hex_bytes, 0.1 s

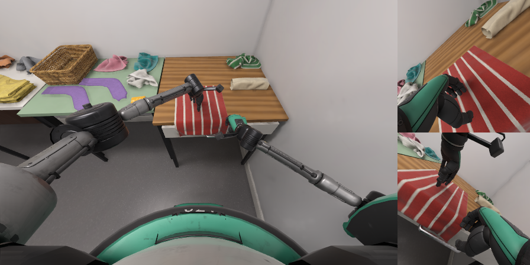R 148 531 393, -4 95 30, -3 -31 95, 30, tips 15 24 125, 21 69 126, 4 69 125, -13 70 122, -28 72 110. L 1 508 531, 0 100 -3, -3 -3 -100, 46, tips 14 -16 124, 21 -77 125, 4 -77 125, -13 -78 121, -28 -80 109. Base. Head 0 52. Camera 1350, 0 82 57, 100 0 0

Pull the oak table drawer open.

8157DA8277B47E87F7B0180080080080080080080080080080080080080080080082C7DD83580080080084F800800800800800800800800800800800800800800800800800800800800
